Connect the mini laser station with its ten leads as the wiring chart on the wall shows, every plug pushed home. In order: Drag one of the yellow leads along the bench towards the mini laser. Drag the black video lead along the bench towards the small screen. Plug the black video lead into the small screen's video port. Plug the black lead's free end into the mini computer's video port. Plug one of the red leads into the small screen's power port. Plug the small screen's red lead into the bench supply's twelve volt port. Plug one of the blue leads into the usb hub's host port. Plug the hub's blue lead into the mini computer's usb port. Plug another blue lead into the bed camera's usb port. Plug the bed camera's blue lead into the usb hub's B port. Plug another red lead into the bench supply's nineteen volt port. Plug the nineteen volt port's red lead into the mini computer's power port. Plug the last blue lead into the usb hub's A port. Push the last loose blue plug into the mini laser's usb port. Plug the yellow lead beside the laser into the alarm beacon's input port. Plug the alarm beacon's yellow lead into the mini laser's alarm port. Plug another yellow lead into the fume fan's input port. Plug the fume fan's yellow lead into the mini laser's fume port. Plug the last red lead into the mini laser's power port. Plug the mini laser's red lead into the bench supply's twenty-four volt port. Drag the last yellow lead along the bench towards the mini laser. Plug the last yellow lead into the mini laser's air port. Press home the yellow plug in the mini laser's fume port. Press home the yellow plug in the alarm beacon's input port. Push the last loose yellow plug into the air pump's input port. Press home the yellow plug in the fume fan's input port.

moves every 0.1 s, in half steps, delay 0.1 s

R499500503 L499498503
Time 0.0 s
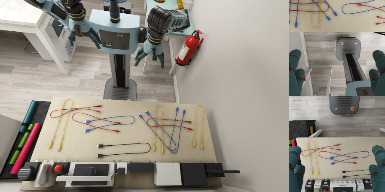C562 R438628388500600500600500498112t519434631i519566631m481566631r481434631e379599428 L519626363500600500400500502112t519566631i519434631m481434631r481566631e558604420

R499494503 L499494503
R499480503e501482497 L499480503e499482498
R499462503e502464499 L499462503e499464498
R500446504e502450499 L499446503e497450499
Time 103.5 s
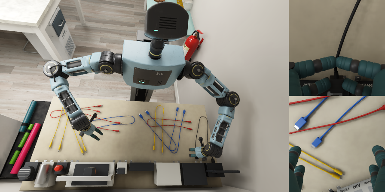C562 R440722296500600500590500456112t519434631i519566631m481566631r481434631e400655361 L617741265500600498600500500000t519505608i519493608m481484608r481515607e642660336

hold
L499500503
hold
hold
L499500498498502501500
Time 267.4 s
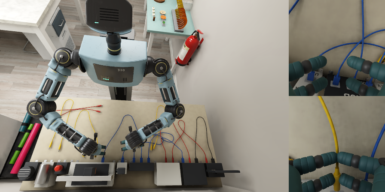C562 R450741269500600499600500499000t519495609i519507609m481510608r481490608e389671315 L505722277500600501598500522026t519521609i519479609m481479609r481522609e565680322

hold
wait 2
R498498496
R498498492500502500500
R501498488
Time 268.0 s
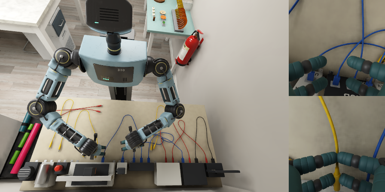C562 R449741268500600498600500500000t519495609i519507609m481510608r481490608e390671314 L505722277500600501598500522026t519521609i519479609m481479609r481522609e565680322

R501498488
R501500488
R499500489
R499500489
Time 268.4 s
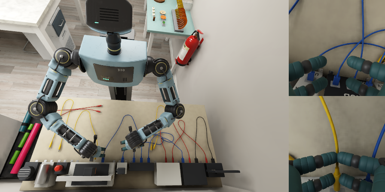C562 R449741266500600498600500499000t519495609i519507609m481510608r481490608e391670314 L505722277500600501598500522026t519521609i519479609m481479609r481522609e565680322

R498498487
R499498485
R499498480
R500498478
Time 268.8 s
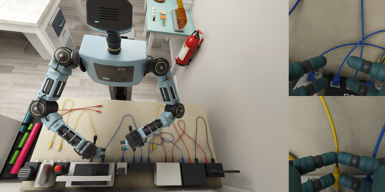C562 R449741265500600498600500499000t519495609i519507609m481510608r481490608e392671313 L505722278500600501598500521026t519521609i519479609m481479609r481522609e565680322

R498498479i500490493m500494496r500506496
R498498483i500489492r500507495
R499498485m500493495r500508494
Re509492491
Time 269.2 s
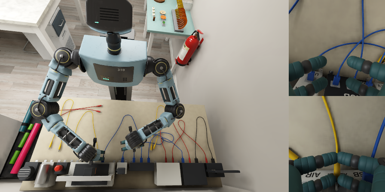C562 R449741261500600498600500499000t519496609i519506609m481509607r481491608e393670312 L505722277500600501598500522026t519521609i519479609m481479609r481522609e565680322

R500498496500500500500
hold
hold
hold
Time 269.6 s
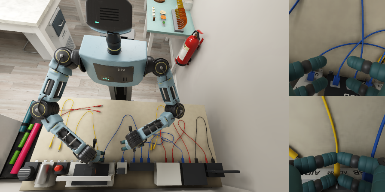C562 R449741260500600498600500499000t519496609i519506609m481509607r481491608e394669312 L505722277500600501598500522026t519521609i519479609m481479609r481522609e565680322

hold
Rt500503498i500495496m500497498r500504498
Rt500500499i500499499m500501501r500499500
Rr500499500
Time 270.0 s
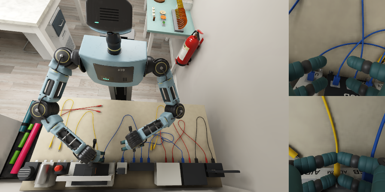C562 R449741260500600498600500499000t519495609i519506609m481509607r481491608e394669312 L505722277500600501598500522026t519521609i519479609m481479609r481522609e565680322

R500500509t500500499i500499498r500499500
R499500521t500500499i500499498r500501500
R500498531r500501500
R499498534
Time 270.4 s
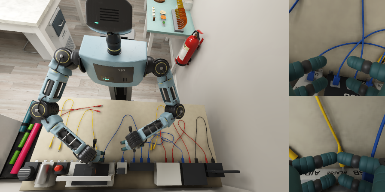C562 R449741261500600498600500499000t519494609i519507609m481509608r481490608e393669312 L505722277500600501598500522026t519521609i519479609m481479609r481522609e565680322

R500500527i500499499
hold
hold
hold
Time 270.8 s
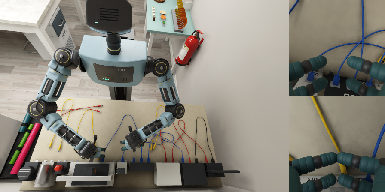C562 R449741266500600498600500499000t519494608i519507608m481509608r481491608e391670313 L505722277500600501598500522026t519521609i519479609m481479609r481522609e565680322

hold
R496498515507486501500
R492500529513472500500t500499500i500500499m500501500r500499500
R487504542521456503500t500494501i500505501m500504501r500496501
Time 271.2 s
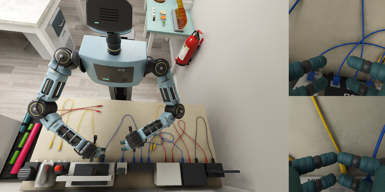C562 R449741267500600500600500503000t519494608i519507608m481509608r481491608e391670313 L505722277500600501598500522026t519521609i519479609m481479609r481522609e565680322

R486506549527448505500t500490501i500509501m500506501r500493501
R490510547527450505500t500490501i500509501m500506501
R491516540523458506500t500494500
R493528530513472505500m500502500
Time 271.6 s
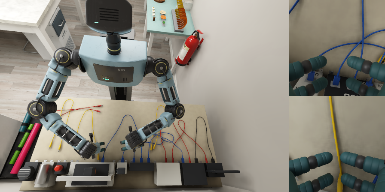C562 R447743274496599513596500529013t519485609i519514609m481514609r481486609e391670313 L505722277500600501598500522026t519521609i519479609m481479609r481522609e565680322

R496536520
R498530510
R499516507t500501500
Ri500499500
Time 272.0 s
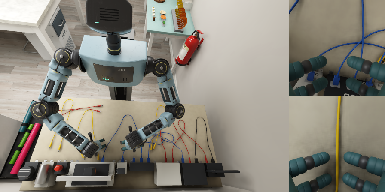C562 R446748278492598518591500540018t519483609i519517609m481516609r481484609e393672314 L505722277500600501598500522026t519521609i519479609m481479609r481522609e565680322

hold
Rr500499501
Rt500505500i500495500m500496501r500504501
Ri500495500
Rt500505500i500495500m500495501r500505501
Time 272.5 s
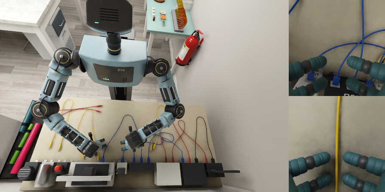C562 R446748278492598518592500540015t519485609i519516609m481515609r481485609e393672314 L505722277500600501598500522026t519521609i519479609m481479609r481522609e565680322

Rt500505500i500495500m500495500r500505500
Rt500505500i500495500m500495500r500505500
Rt500505500i500495500m500495500r500505500
Rt500505500i500495500m500495500r500505500
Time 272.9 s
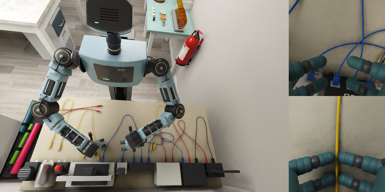C562 R446748278492598518592500540002t519491609i519509609m481509609r481491609e393672314 L505722277500600501598500522026t519521609i519479609m481479609r481522609e565680322

Rt500505500i500495500m500495500r500505500
R498502501t500505500i500495500m500495500r500505500
Rt500505499i500494499m500500499r500500499
Rt500502498i500497497m500498498r500502498
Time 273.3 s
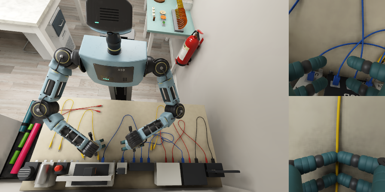C562 R446748278492598518592500540000t519495611i519507611m481507610r481493610e393672314 L505722277500600501598500522026t519521609i519479609m481479609r481522609e565680322

Rt500505496i500493494m500494496r500506496
Rt500508493i500488490m500489493r500511493
R499500503t500510491i500485487m500486490r500514490
R498494510501502502500
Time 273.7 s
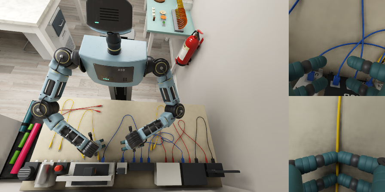C562 R446748278492598518592500540000t519496610i519507611m481507609r481494609e393672314 L505722277500600501598500522026t519521609i519479609m481479609r481522609e565680322

R495490518501506502500
R491488531501508502500
R485490543502510499500t500507495i500489491m500490493r500509493
R480494550502512499500t500505496i500492494m500493495r500506495
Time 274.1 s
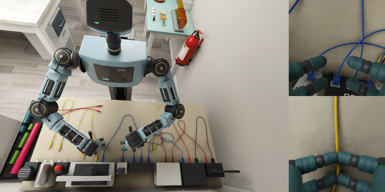C562 R445747281492598518593501537000t519496610i519506610m481506609r481494609e389672315 L505722277500600501598500522026t519521609i519479609m481479609r481522609e565680322

R481498552502512499500i500491494r500507495
R483500546501512502500t500506495i500490492m500491494r500509494
R486502540501510502500t500507494i500489491m500490492r500510492
R489504532503508501500t500508494i500487490m500489492r500511492
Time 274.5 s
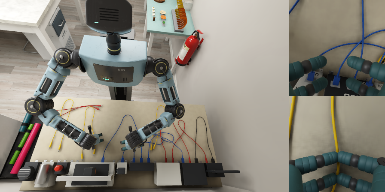C562 R442747289494598519595500531000t519496610i519507611m481506609r481494609e384672319 L505722277500600501598500522026t519521609i519479609m481479609r481522609e565680322

R493506526502506499500t500508493i500486489m500488490r500512490
R496506515t500509493i500485488m500487489r500513489
R497502508500502500500
hold
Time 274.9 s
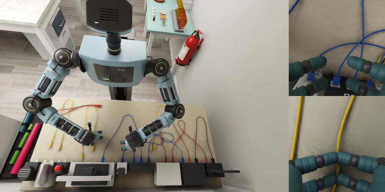C562 R440748293494598520596500527000t519496609i519506610m481506609r481494609e381672321 L505722277500600501598500522026t519521609i519479609m481479609r481522609e565680322

Ri500486488
hold
hold
R501500502
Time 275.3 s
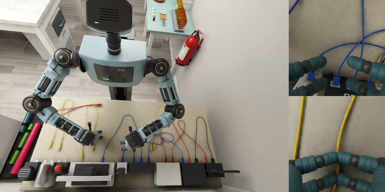C562 R440748293494598520596500527000t519496609i519506610m481506609r481494609e381672321 L505722277500600501598500522026t519521609i519479609m481479609r481522609e565680322

hold
hold
hold
hold
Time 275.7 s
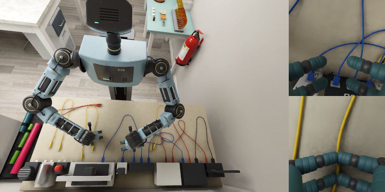C562 R440748293494598520596500527000t519496609i519506610m481506609r481494609e381672321 L505722277500600501598500522026t519521609i519479609m481479609r481522609e565680322

hold
hold
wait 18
Rt500504495i500491491m500492492r500508492
Rt500494498i500502496m500503497r500497497
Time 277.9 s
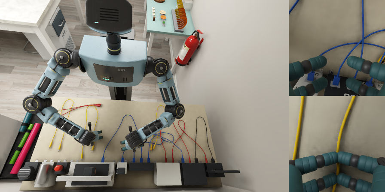C562 R440748293494598520596500527000t519496609i519506610m481506609r481494609e381672321 L505722277500600501598500522026t519521609i519479609m481479609r481522609e565680322

Rt500486500i500511499m500511500r500488500
Rt500486501i500513500m500513501r500487501
Rt500490501m500512501r500488501
Rm500506500r500494500
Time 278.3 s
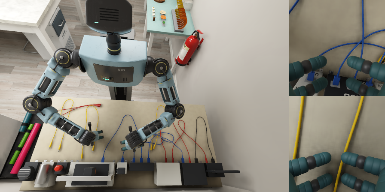C562 R440748293494598520596500527016t519483609i519515609m481516609r481484609e381672321 L505722277500600501598500522026t519521609i519479609m481479609r481522609e565680322

Rm500502500r500498500
R501496502
R501474502
R500446500
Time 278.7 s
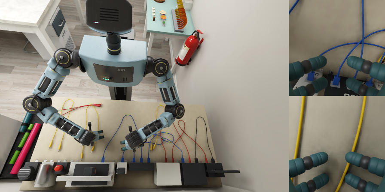C562 R440747293494598520596500527022t519481609i519519609m481520609r481480609e381672321 L505722277500600501598500522026t519521609i519479609m481479609r481522609e565680322

R495416494495504498500
R489398481490510498500
R474410451485514496500
R460436422483516497500e479462497
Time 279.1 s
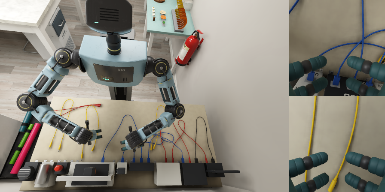C562 R439733291496599516597500524022t519481609i519519609m481520609r481480609e377668321 L505722277500600501598500522026t519521609i519479609m481479609r481522609e565680322

R448466398483516497500e488470495
R447484392481516498500
R453494403483514497500
R461498421484512499500
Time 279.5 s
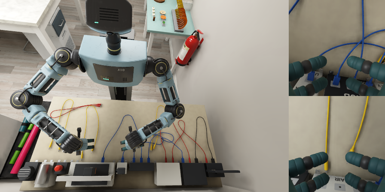C562 R431727273499600506599500514022t519481609i519519609m481520609r481480609e374663320 L505722277500600501598500522026t519521609i519479609m481479609r481522609e565680322

R475500452
hold
hold
hold
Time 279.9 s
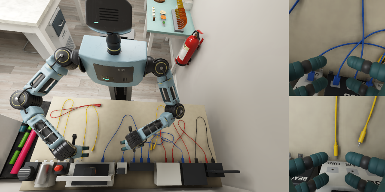C562 R427727265500600501599500510022t519481609i519519609m481520609r481480609e375662320 L505722277500600501598500522026t519521609i519479609m481479609r481522609e565680322

hold
R499526507t500501499i500498499m500498499r500502499
R496556515499500498500t500503499i500495498m500495498r500505498
R496586520t500501499i500498499m500498499r500502499
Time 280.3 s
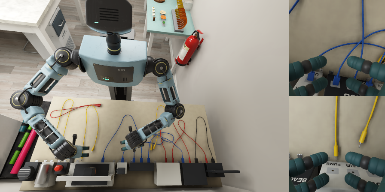C562 R427730265500600501599500510021t519481609i519519609m481519609r481481609e375662320 L505722277500600501598500522026t519521609i519479609m481479609r481522609e565680322

R495600518497500499500t500500501i500500501m500500501r500500501
R497592512
R497574508m500501501r500499501
R500542504i500501500
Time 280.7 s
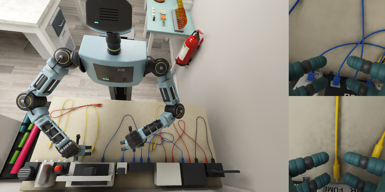C562 R426746268500600500599500510019t519482609i519517609m481518609r481482609e376668322 L505722277500600501598500522026t519521609i519479609m481479609r481522609e565680322

R500520504
R501504502
hold
hold
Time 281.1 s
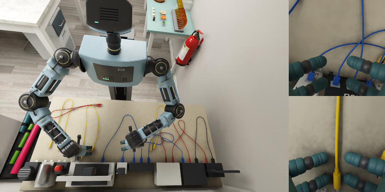C562 R426750268500600500599500510019t519482609i519518609m481518609r481482609e377670322 L505722277500600501598500522026t519521609i519479609m481479609r481522609e565680322

Rt500505500i500495500m500495500r500505500
R501506502
hold
Rt500504501i500496501m500496501r500504501
Rt500504501i500496501m500496501r500504501
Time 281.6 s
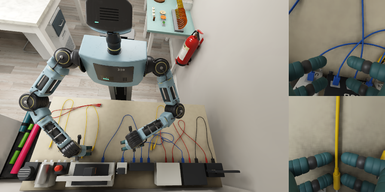C562 R426750268500600500599500510010t519487608i519513608m481513608r481487608e378670322 L505722277500600501598500522026t519521609i519479609m481479609r481522609e565680322

Rt500504501i500496501m500496501r500504501
R499506503t500504501i500496501m500501501r500499501
Rt500505500i500496500
Rt500505500i500495500r500498500
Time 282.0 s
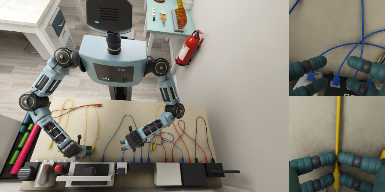C562 R426750268500600499599500510001t519492609i519509609m481511609r481489609e378670322 L505722277500600501598500522026t519521609i519479609m481479609r481522609e565680322

Rt500505500m500501500
Rt500501499i500498499m500498499r500502499
Rt500503497i500494496m500493496r500507496
Rt500505495i500491493m500489493r500511493
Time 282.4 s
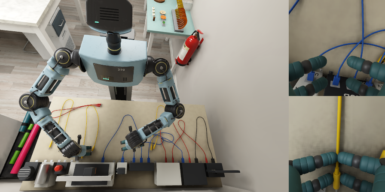C562 R426750268500600500599500510000t519494609i519508609m481512609r481488609e378670322 L505722277500600501598500522026t519521609i519479609m481479609r481522609e565680322

Rt500506495i500490493r500511493
Rt500506496r500510494
hold
hold
hold
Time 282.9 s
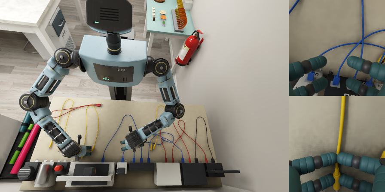C562 R426750268500600499599500510000t519494608i519507608m481510608r481490608e378670322 L505722277500600501598500522026t519521609i519479609m481479609r481522609e565680322

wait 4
R499470503
R495438504
R485402505498506501500
R467392514498512501500
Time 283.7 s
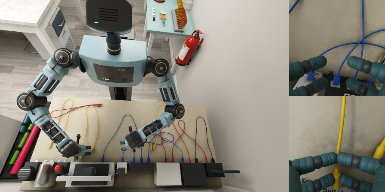C562 R426744268500600499599500510000t519494608i519507608m481510608r481490608e376669323 L505722277500600501598500522026t519521609i519479609m481479609r481522609e565680322

R433416526498516501500
R402458532500516500500
R404508518
R425542497502506499500
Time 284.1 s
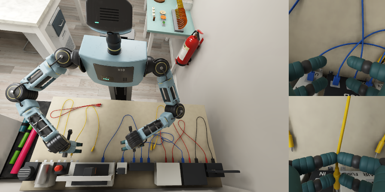C562 R414732271500600498600500501000t519494608i519507608m481510608r481490608e366662329 L505722277500600501598500522026t519521609i519479609m481479609r481522609e565680322

R460554482
R482548477
R497530486
hold
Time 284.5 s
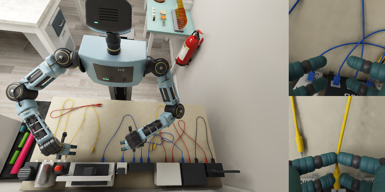C562 R406740268501600499600499500000t519494608i519507608m481510608r481490608e365663331 L505722277500600501598500522026t519521609i519479609m481479609r481522609e565680322

hold
R501498502
R501498502498500501500
hold
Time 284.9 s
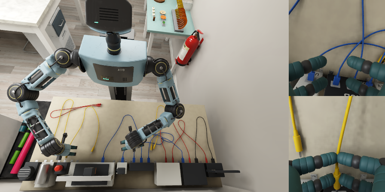C562 R406741268500600499600500500000t519494608i519507608m481510608r481490608e366664331 L505722277500600501598500522026t519521609i519479609m481479609r481522609e565680322

hold
hold
R504498498
R505498496
R505498493
